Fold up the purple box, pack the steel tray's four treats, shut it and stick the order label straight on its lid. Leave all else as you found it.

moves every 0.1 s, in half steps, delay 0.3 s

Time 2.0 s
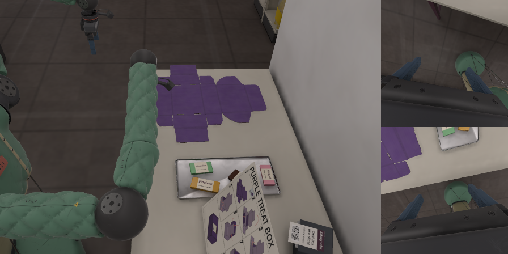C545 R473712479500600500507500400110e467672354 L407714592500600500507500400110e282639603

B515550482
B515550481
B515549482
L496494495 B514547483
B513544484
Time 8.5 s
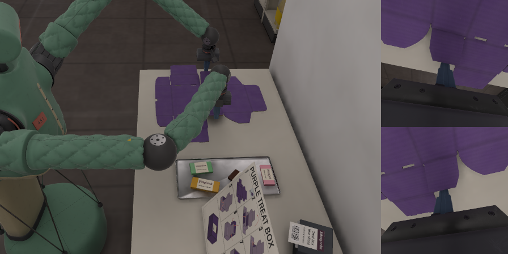C545 R542764534501599490600500508000e482706428 L535764621499599510400500492000e427650649

R491502560511500501500e498514552 L502498435489500499500
R489514564 L502514430
R492528562 L501530433e554510465
R493540553 L503538442e557510466
R494546538502500499500 L501544456e551520471
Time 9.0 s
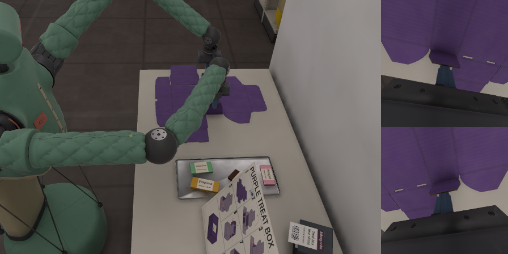C545 R541763548500600499600500508000e482707434 L536763608500600500400500492000e428651649

R496536521 L499536476e536526482
R497518510 L499518488e527522489
R495504504 L498504494e521518494
R496498498 L496496498e516514495
R498480491 L496480505e507510499
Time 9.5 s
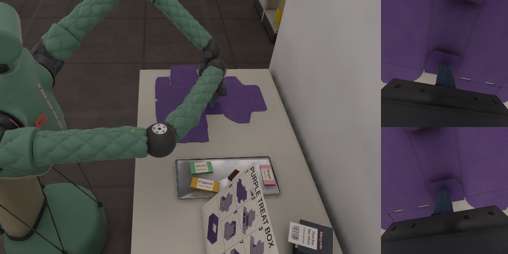C545 R540774559500600500600500508000e481713446 L537774597500600500400500492000e437653642

R501462482 L497462515e496504505
R500450464 L496450534e485502514
R499448443 L490448553e477506523
R495464415497500500500 L480464579503500500500e469512532
R488482393493500501500 L468482599506500501500
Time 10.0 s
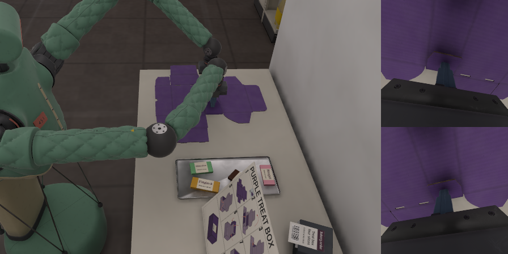C545 R541768556500600500600500508000e482709442 L537768601500600500400500492000e433651644

R470496386493500501500 L451494604508500501500
R452504393493500501500 L435500596508500501500
R442506396492500499500e490502409 L426506590508500501500e474518525
R439508395492500499500e487498411 L422508591510500500500e438522543
R439508398491500502500e485502415 L422504589509500498500e431534548
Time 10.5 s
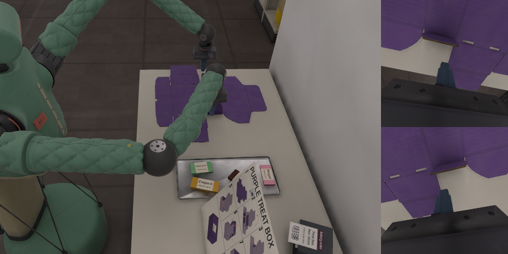C545 R535764530501600496600500508000e481707416 L527764625500600504400500492000e417654658

R440514400491500502500e482510418 L422512589508500501500
R451530417493500501500e484516437 L438526573508500501500e461530528
R461546434493500501500 L452542555508500501500
R477544464 L471540531
R493528488 L490524510
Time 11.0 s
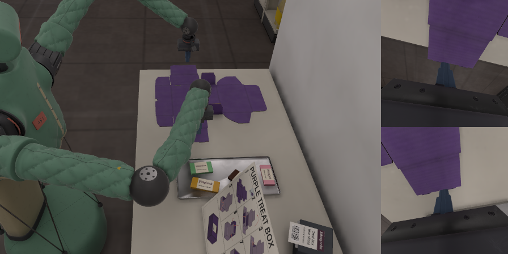C545 R519768503502599488600499508000e476706390 L508769648500599511400501492000e396660670

R498520497 L496518501
R499512498 L496512498
R497504500 L498502497
hold
hold
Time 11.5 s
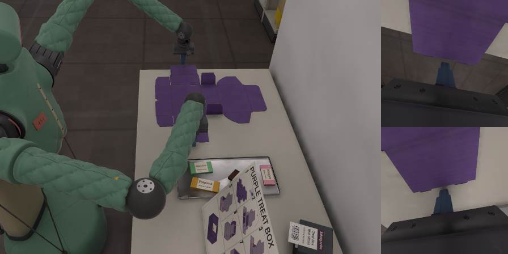C545 R517777499501599486600500508000e475710387 L504777653499599513400500492000e394664672

hold
L497496500
hold
L494492499
hold
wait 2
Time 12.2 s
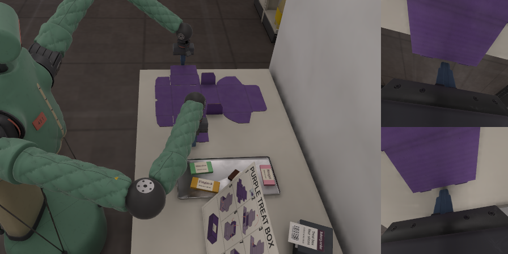C545 R517777499502599486600500508000e475710387 L504777652499599513400500492000e394664672

R498502504 L500494490
R497500510 L501492479
R496500518 L502492473
R496498521 L501492479
R496486518 L499484486
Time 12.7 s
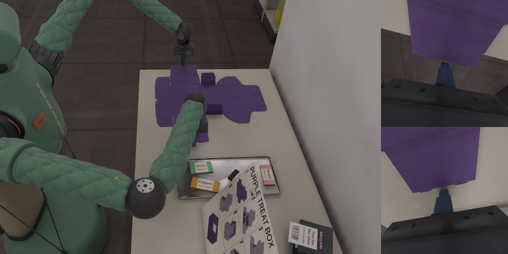C545 R517777499501599486600500508000e475710388 L504777650499599514400500492000e395663671

R496472518503500500500 L498470484
R493458521508500501500 L497456477493500501500
R492454529513500500500e504492512 L497452467487500500500e509504498
R490456543518498501500e505496519 L499456453483502498500e501504502
R495460536516500501500 L500462464486500498500
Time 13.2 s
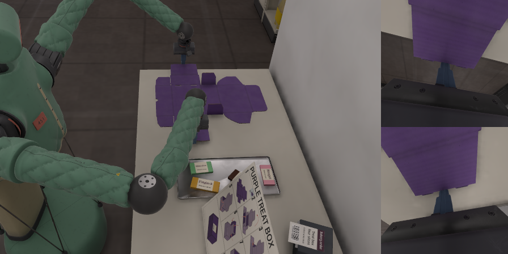C545 R517772501501599485600500507000e476708390 L505772649499599515400500492000e395660670

R499472493506500501500 L496472505494500499500
R496484452497500500500 L489482544503500500500
R470488465 L464486525504500499500e467542526
R441488503497500500500 L439488484504500499500e451578541
R426490525 L427490465503500500500e448590540
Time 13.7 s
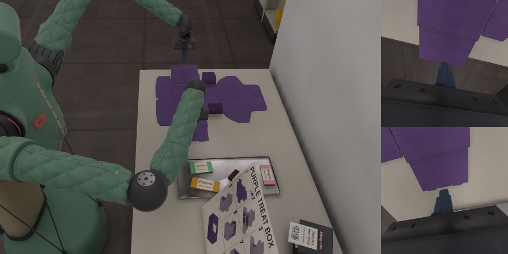C545 R516764503501600492600500508000e475705388 L505764647499600508400500492000e390661672

R416496542496500501500 L422496449504500502500e460552523
R407508560494500499500 L417506423506500501500e479512506
R413530567494500499500 L424526415506500501500e497498500
R432556563 L440554423504500502500
R460558543498500501500 L465558449
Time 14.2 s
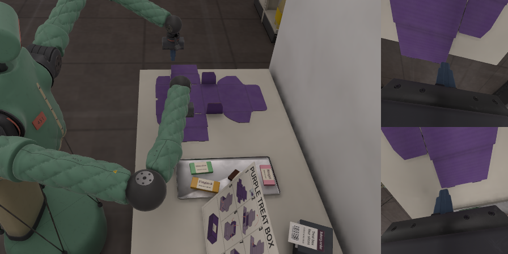C545 R496764512501599488600500508000e477704393 L486763636500599511400501492000e375676681

R482542519 L484542477501500502500
R497522502 L495522496
R498514497 L496512498
R498508497 L496506498
hold
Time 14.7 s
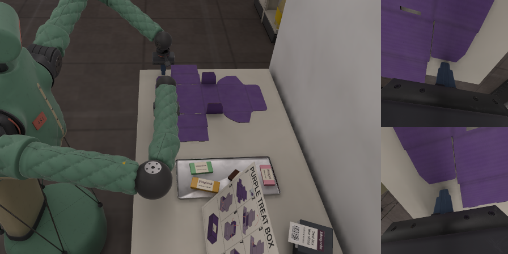C545 R487776521501599486600500508000e479710403 L478776624499599514400500492000e378679681

hold
R516476501503500500500e502492506 L514472502496500498500
R535454506506500501500e501482504 L535450503492500499500e518490494
R547458514508502501500e501490512 L549456498492500499500e542454480
R548482523507502499500 L551482491493500501500e567428466
